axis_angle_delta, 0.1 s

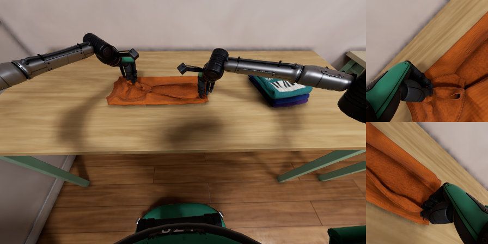R 605 -122 39, -5 0 -100, 100 -6 -5, 0, tips 15 39 125, 21 51 126, 4 48 126, -12 47 121, -28 49 109. L 694 186 60, -1 -1 -100, -98 22 1, 0, tips 15 -41 125, 22 -51 126, 3 -48 124, -13 -47 121, -28 -49 109. Base. Camera 145 -5 460, 58 -5 -81, -7 -100 1

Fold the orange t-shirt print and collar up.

right position: 0.1 0.0 -0.5; rotation: 0.35 -0.87 0.35 0.1; thumb: 0.7 4.7 -2.9; index: -0.4 -2.6 -1.4; middle: 0.1 -1.3 -0.7; ring: 0.0 0.0 0.0; little: 0.0 0.0 0.0
left position: 0.5 0.0 -1.1; rotation: -0.03 -0.43 -0.90 1.1; thumb: 0.7 -4.5 -2.8; index: -0.4 2.8 -1.5; middle: 0.2 1.0 -0.7; ring: 0.0 -0.1 0.0; little: 0.0 0.0 0.0
base: 0.0 0.0 0.0
